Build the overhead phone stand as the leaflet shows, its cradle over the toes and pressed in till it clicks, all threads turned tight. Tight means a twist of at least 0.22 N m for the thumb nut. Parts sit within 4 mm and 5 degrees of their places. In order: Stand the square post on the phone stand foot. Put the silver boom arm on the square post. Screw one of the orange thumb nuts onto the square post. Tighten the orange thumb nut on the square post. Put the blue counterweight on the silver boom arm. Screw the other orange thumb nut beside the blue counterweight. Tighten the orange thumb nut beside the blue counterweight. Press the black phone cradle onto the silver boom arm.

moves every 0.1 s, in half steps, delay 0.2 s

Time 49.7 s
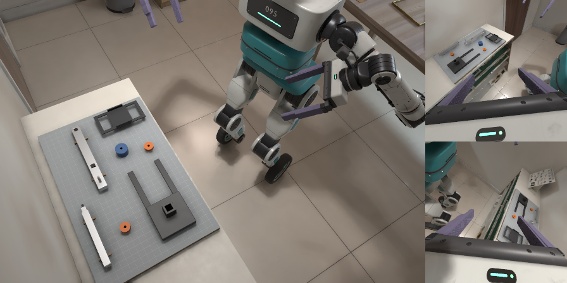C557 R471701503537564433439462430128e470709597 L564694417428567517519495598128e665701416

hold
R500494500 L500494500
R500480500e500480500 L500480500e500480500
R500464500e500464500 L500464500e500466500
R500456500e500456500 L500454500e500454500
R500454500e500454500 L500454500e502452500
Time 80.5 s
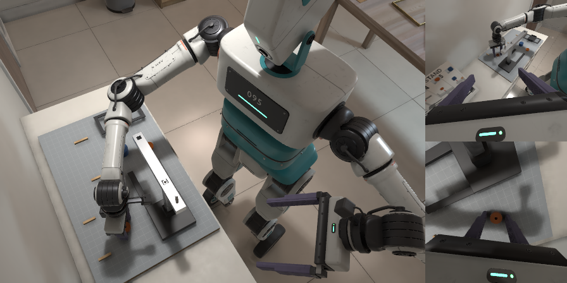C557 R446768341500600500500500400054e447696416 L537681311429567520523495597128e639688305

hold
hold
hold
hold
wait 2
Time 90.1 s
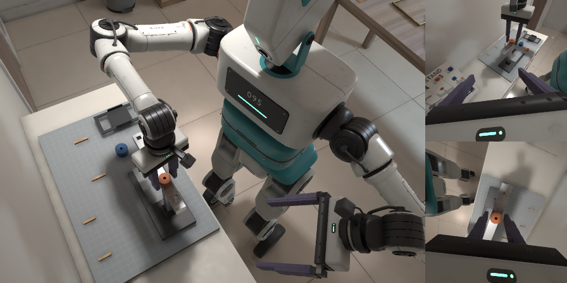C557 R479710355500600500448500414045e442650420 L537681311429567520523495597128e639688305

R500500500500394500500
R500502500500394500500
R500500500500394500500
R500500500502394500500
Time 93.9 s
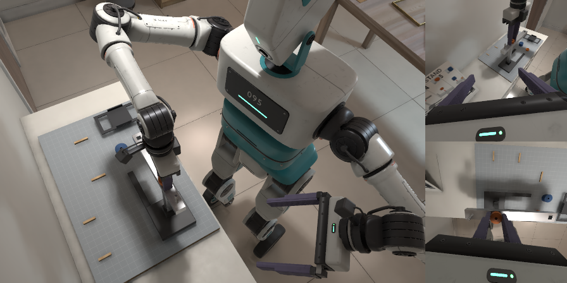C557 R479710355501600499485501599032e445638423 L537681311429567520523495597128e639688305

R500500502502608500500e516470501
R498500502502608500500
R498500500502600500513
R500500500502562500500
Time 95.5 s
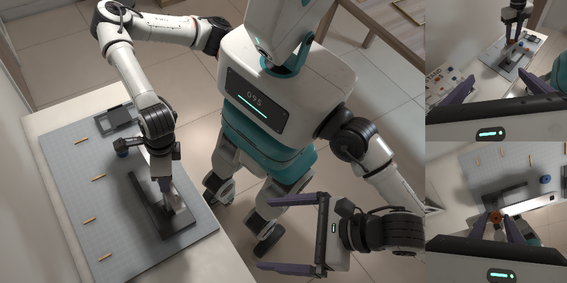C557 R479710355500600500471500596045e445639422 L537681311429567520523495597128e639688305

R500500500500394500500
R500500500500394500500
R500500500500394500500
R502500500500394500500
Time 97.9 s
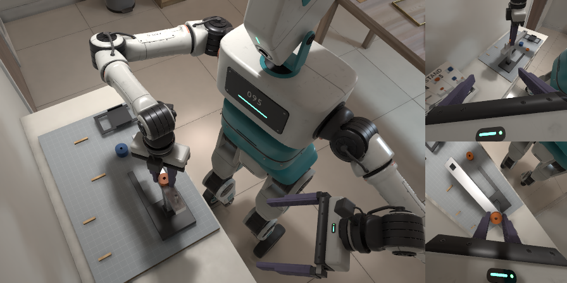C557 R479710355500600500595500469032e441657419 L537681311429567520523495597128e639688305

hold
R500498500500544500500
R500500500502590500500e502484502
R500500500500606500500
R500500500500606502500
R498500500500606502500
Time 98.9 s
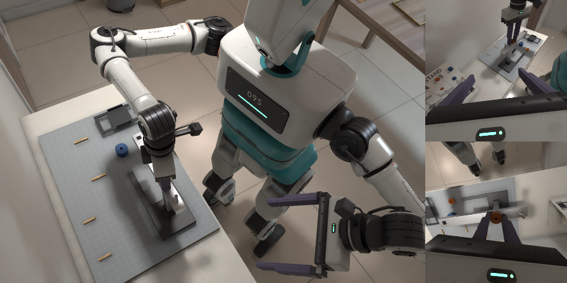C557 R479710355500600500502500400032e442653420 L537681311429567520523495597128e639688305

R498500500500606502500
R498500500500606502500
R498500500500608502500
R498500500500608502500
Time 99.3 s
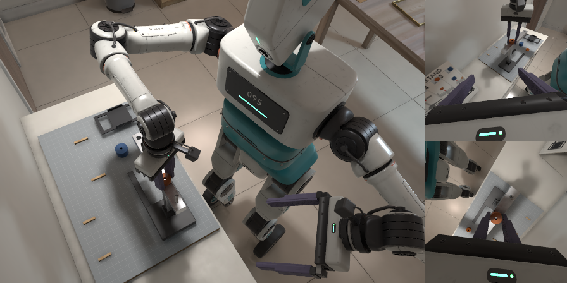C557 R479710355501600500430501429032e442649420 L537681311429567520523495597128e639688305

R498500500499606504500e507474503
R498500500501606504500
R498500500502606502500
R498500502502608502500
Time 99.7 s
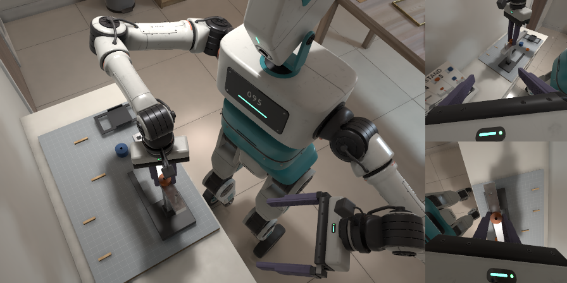C557 R479710355501600500400501501032e443645421 L537681311429567520523495597128e639688305

R498500502501608504500
R498500502501606504500
R498500502502606502500e512472500
R498500502502606500500
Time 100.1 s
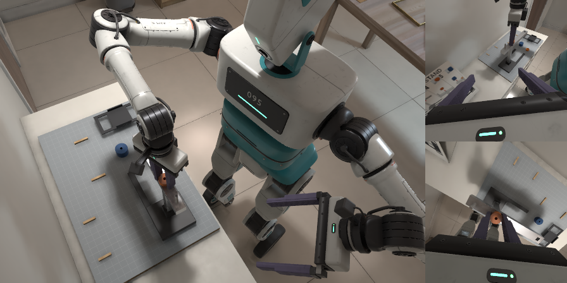C557 R479710355501600499439501580032e444641422 L537681311429567520523495597128e639688305

R500500502504606501500
R500500500504608501500
R500500500502608502500
R500500502502606500500
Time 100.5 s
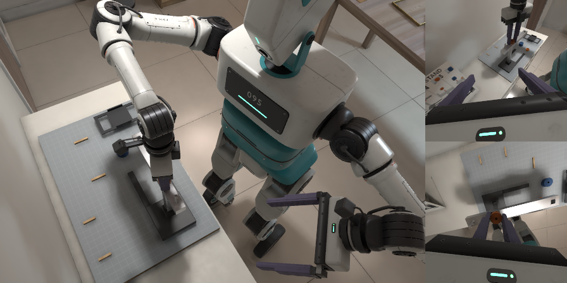C557 R479710355501600499505501600032e446636423 L537681311429567520523495597128e639688305

R500500502502598500513
R500500500502562500500
hold
R500500500500504502500
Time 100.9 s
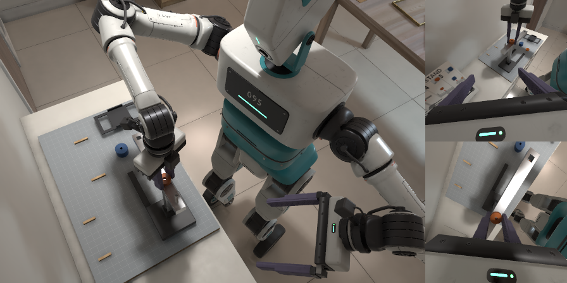C557 R479710355501600500573500568032e448632423 L537681311429567520523495597128e639688305

hold
hold
hold
hold
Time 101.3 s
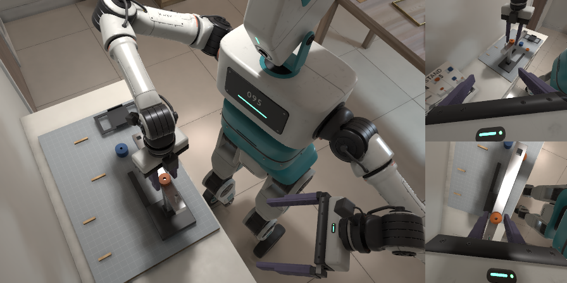C557 R479710355500600500575500567045e449632423 L537681311429567520523495597128e639688305

R500500500500454500500
R500500500500410500500e490516498
R500500500502396500500
R500500500500394500500
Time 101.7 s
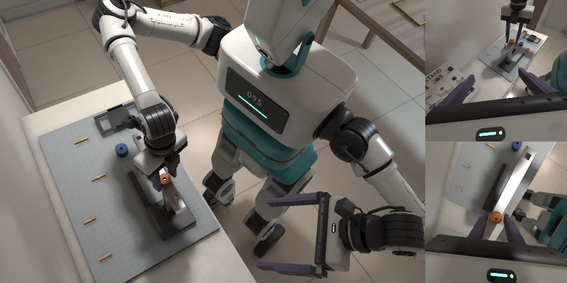C557 R479710355500600500549500587045e448634423 L537681311429567520523495597128e639688305

R500500500500394500500
R498500500500394500500
R498500500500394500500
R500500500500394500500
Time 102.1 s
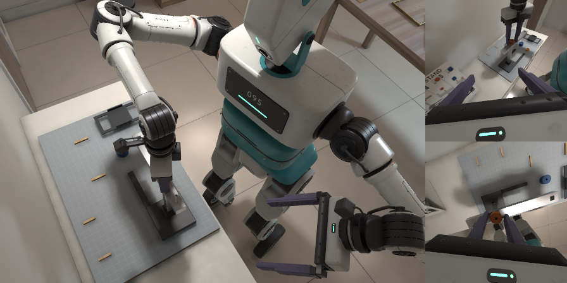C557 R479710355500600500471500596045e445639422 L537681311429567520523495597128e639688305

R502500500500394500500
R500500500500394500500e496514497
R500502500500394500500
R500500500500394500500
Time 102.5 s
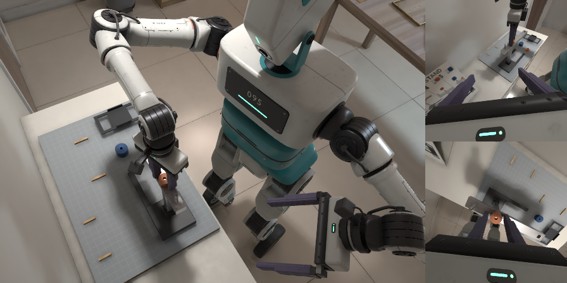C557 R479710355500600500411500546045e444643421 L537681311429567520523495597128e639688305

R500500500500394500500
R500500500500394500500
R500500502500394500500
R500500500500394500500
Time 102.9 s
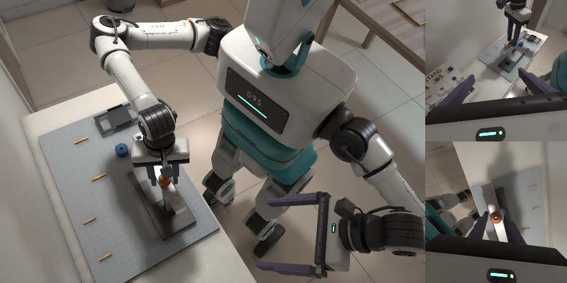C557 R479710355500600500409500459045e443648421 L537681311429567520523495597128e639688305

R500502500500396500500e498510498
R500500498500396500500
R500500500500394500500
R500500500500394500500
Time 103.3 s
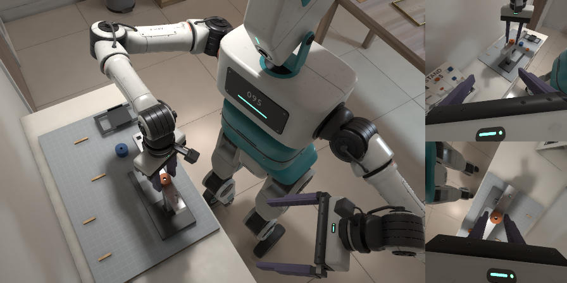C557 R479710355500600500466500406045e442651420 L537681311429567520523495597128e639688305

R500500500500394500500
R500500500500394500500
R500500500500394500500
R500500500500394500500e501504496
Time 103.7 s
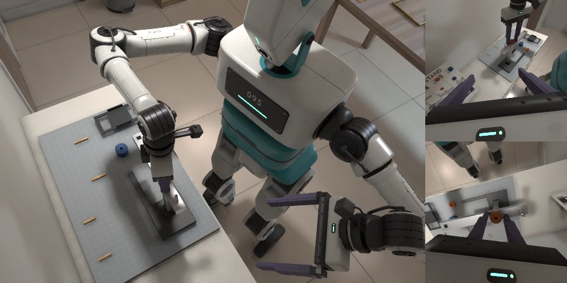C557 R479710355500600500534500406045e441654419 L537681311429567520523495597128e639688305

R500502500500394502500
R500500500500400502475
R500500502500436500500
R500500500500474500500
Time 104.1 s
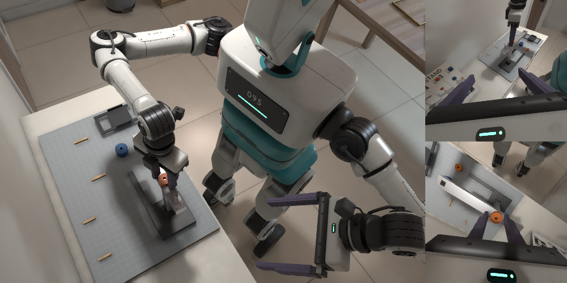C557 R479710355500600500591500458045e441656419 L537681311429567520523495597128e639688305

hold
hold
R500500500500500500500
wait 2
R500500500500544500500
R500500500500590500500
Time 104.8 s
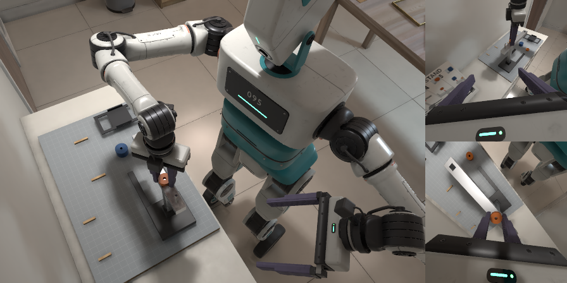C557 R479710355500600500595500469032e441657419 L537681311429567520523495597128e639688305

R500500500500606500500
R500500500500606500500
R498500500500606500500e501484504
R498500500500606500500
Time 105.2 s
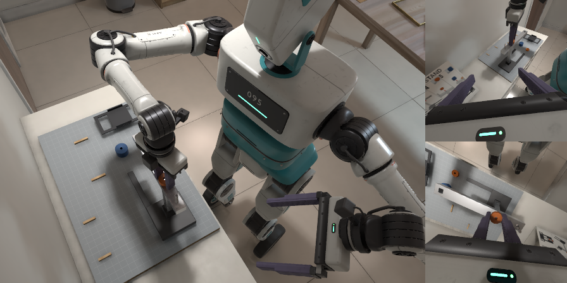C557 R479710355500600500559500419032e441655419 L537681311429567520523495597128e639688305

R500500500500608500500
R500500500500608500500
R500500500500606500500
R500500500500606502500e503480505
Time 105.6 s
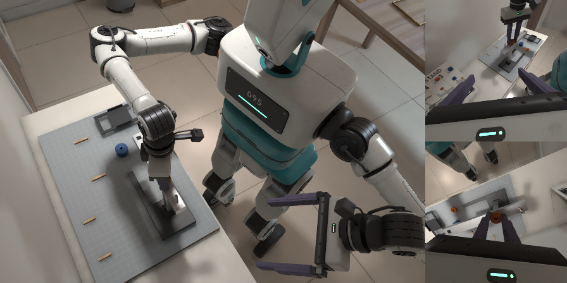C557 R479710355500600500482500402032e442652420 L537681311429567520523495597128e639688305

R498500500500606502500
R498500500500606502500
R498500500500608502500
R498500500500608502500
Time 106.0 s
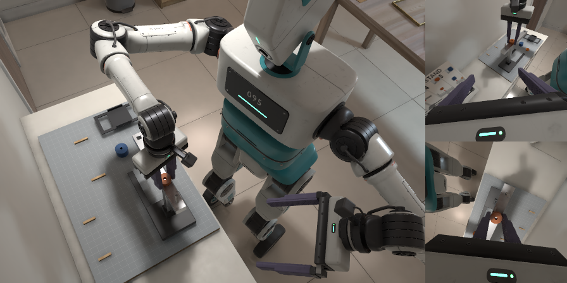C557 R479710355501600500417501444032e442649420 L537681311429567520523495597128e639688305

R498500500499606504500e507474503
R498500500499606504500
R498502500502606502500
R498502500502608502500
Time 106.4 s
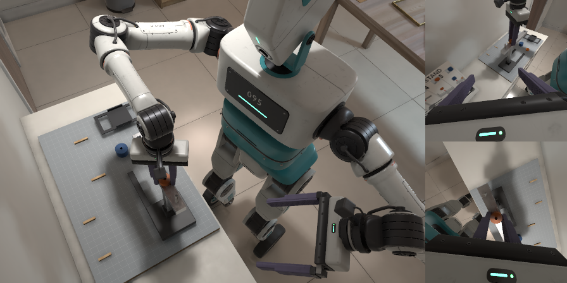C557 R479710355501600500402501521032e443644422 L537681311429567520523495597128e639688305

R498502502502608502500
R500502502502606502500
R498502502502606502500e512472500
R498502502502606502500
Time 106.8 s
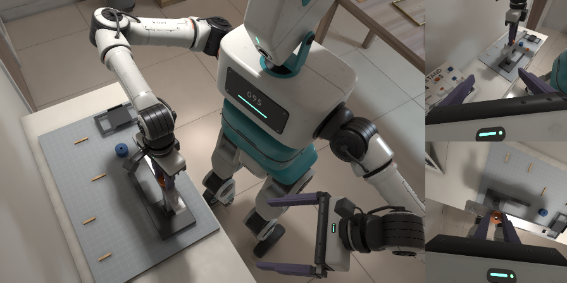C557 R479710355501600499457501590032e444641422 L537681311429567520523495597128e639688305

R500502502502606500500
R500502500502608500500
R500502500502608500500
R500502500502600500513
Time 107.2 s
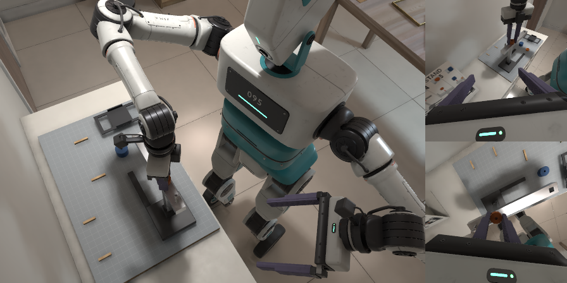C557 R479710355500600499525501597032e447635423 L537681311429567520523495597128e639688305

R498502500500562500500
hold
hold
R500500500
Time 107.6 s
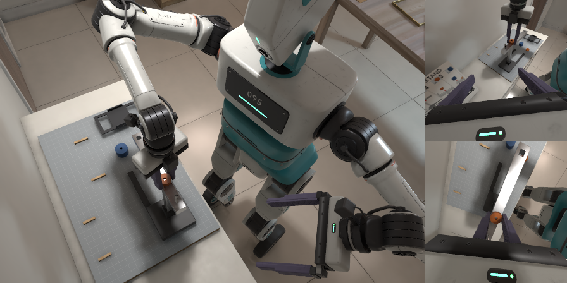C557 R479710355501600500574500567032e448633423 L537681311429567520523495597128e639688305

hold
hold
hold
R500500498500456500500
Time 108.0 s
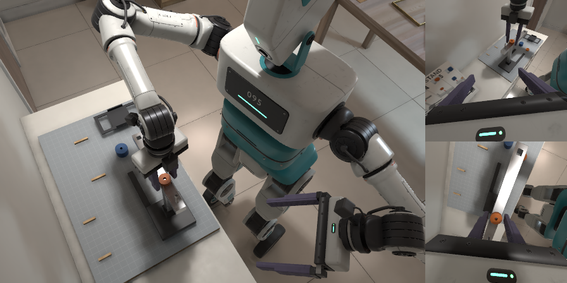C557 R479711355500600500574500567045e448633423 L537681311429567520523495597128e639688305

R500500498500412500500
R500500500500396500500
R500500500500394500500e493516497
R500500502500394500500
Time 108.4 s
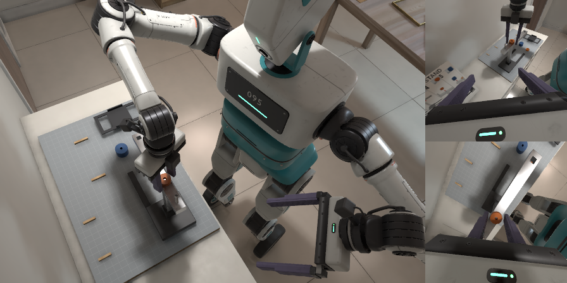C557 R479710355500600500540500592045e446636422 L537681311429567520523495597128e639688305

R500500500500394502500
R500502500500394502500
R500500500500394500500
R500500500500394500500
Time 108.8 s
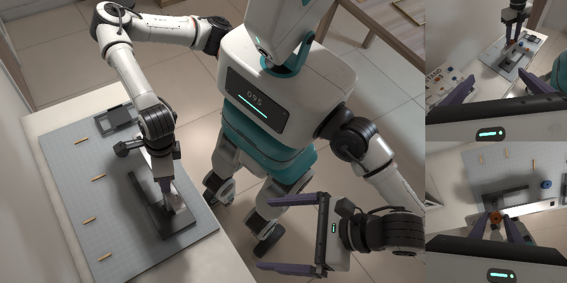C557 R479710355500600500462500593045e445640422 L537681311429567520523495597128e639688305

R500502500500394500500
R500502500500394500500
R500500500500394500500
R500500500500394500500e498510498
